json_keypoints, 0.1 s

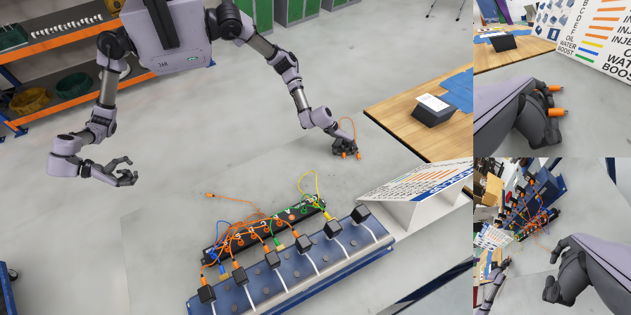R 456 -200 273, -48 86 -18, 67 23 -71, 12, tips 16 27 108, 23 65 109, 5 43 74, -11 40 66, -27 38 59. L 383 644 -1, 51 -9 -85, -4 -100 8, 12, tips 16 -27 108, 23 -66 109, 5 -44 74, -11 -40 66, -27 -38 59. Base. Camera 976 189 893, -61 -3 -79, 12 98 -13
{"right": {"points": [513.6, -303.1, 293.9, 444.8, -203.9, 284.1, 466.3, -196.4, 261.5], "thumb": [15.6, 27.1, 108.4], "index": [22.5, 65.0, 109.4], "middle": [5.0, 43.3, 74.0], "ring": [-11.3, 39.8, 66.3], "little": [-27.1, 37.8, 59.5]}, "left": {"points": [321.6, 654.3, 101.1, 382.7, 627.8, -0.1, 383.9, 660.1, -2.6], "thumb": [15.6, -27.4, 108.3], "index": [22.6, -65.7, 109.5], "middle": [5.0, -43.8, 74.1], "ring": [-11.3, -39.9, 66.5], "little": [-27.1, -37.7, 59.0]}, "base": [0.0, 0.0, 0.000]}

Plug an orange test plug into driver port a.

{"right": {"points": [513.7, -303.2, 293.8, 444.7, -204.2, 284.3, 466.2, -196.6, 261.5], "thumb": [15.3, 26.6, 107.9], "index": [22.6, 65.0, 109.4], "middle": [5.0, 43.3, 74.1], "ring": [-11.4, 39.9, 66.9], "little": [-27.1, 37.8, 59.6]}, "left": {"points": [321.2, 654.1, 99.7, 382.7, 628.2, -1.2, 383.8, 658.8, -3.7], "thumb": [15.6, -29.4, 108.4], "index": [22.6, -63.7, 109.5], "middle": [5.0, -43.7, 73.6], "ring": [-11.3, -39.9, 66.4], "little": [-27.4, -37.8, 59.2]}, "base": [-0.2, 0.0, 0.000]}
